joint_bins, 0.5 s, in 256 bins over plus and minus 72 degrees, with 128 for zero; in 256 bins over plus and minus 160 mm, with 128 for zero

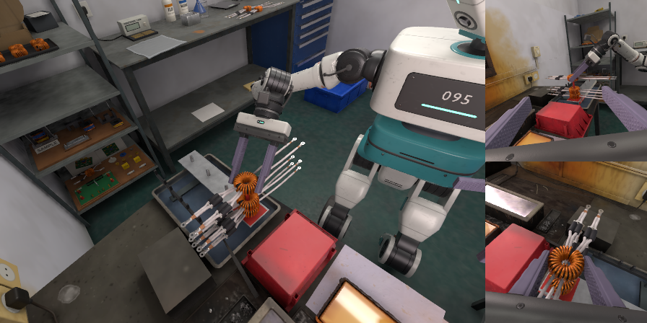R joints 16 63 4 134 -122 81 30, 492 -320 172, 75 13 -65, 17 -99 0, 60. L joints 11 27 9 135 -83 70 -29, 388 81 251, 32 -95 -7, -95 -32 1, 128. Torso joints 201. Camera 759 -81 616, -52 -47 -71, -60 80 -9

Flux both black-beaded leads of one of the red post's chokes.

176 115 91 127 128 152 144 100 128 128 128 128 128 128 128 255 128
